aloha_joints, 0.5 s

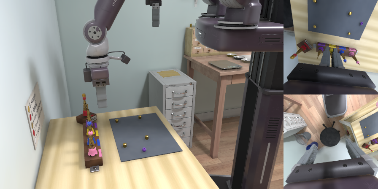R joints -11 6 6 134 0 34 11, 321 -138 330, 0 0 -100, 0 100 0, 94. L joints 15 38 47 62 0 33 4, 479 303 126, -1 0 -100, -34 94 0, 12. Torso joints 832. Base. Camera 285 980 431, 9 -92 -37, -100 -9 -2
[0.267, 0.664, 0.822, 1.082, 0.001, 0.582, 0.074, 0.13, -0.191, 0.113, 0.104, 2.338, 0.000, 0.586, 0.190, 1.00, 0.832, 0.000, 0.000, 0.000]

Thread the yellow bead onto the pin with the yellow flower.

[0.299, 0.817, 0.693, 0.924, -0.004, 0.711, 0.046, 0.11, -0.191, 0.112, 0.104, 2.339, 0.000, 0.586, 0.191, 1.00, 0.832, 0.000, 0.000, 0.000]
